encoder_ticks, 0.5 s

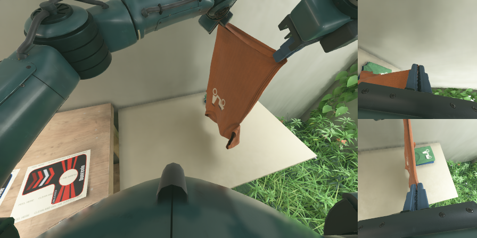R joints 120 60 -75 130 -88 102 51, 387 -227 480, 59 -6 -81, 23 -94 24, 3. L joints 103 -11 -89 50 49 -52 -64, 684 -159 478, 87 -29 -39, 14 -62 77, 3. Torso joints 492. Base. Head -2 48. Camera 108 -3 598, 67 -2 -74, -4 -100 0
3414,2727,1190,3528,1051,3212,2631,3,3225,1925,1037,2612,2600,1457,1317,3,492,0,0,2048,2025,2595

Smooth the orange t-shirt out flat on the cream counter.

3411,2741,1190,3530,1046,3211,2615,1,3221,1912,1037,2594,2587,1468,1333,6,492,0,0,2048,2026,2593
